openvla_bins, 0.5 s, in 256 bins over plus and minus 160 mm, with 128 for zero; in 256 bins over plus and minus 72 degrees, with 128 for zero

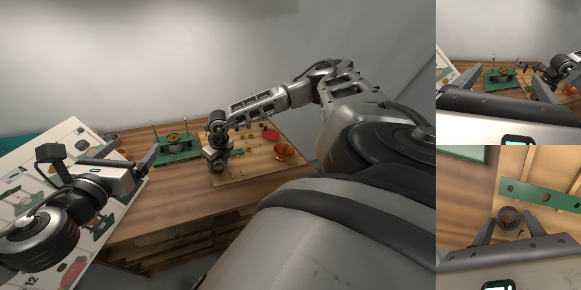R 2 83 593, 0 72 69, 74 -47 49, 64. L -208 6 368, 10 -56 82, 99 7 -8, 106. Base. Head -44 44. Camera 501, 0 -72 -69

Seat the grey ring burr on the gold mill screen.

127 125 125 128 128 128 84 128 128 128 128 128 128 245 128 128 128 128 128
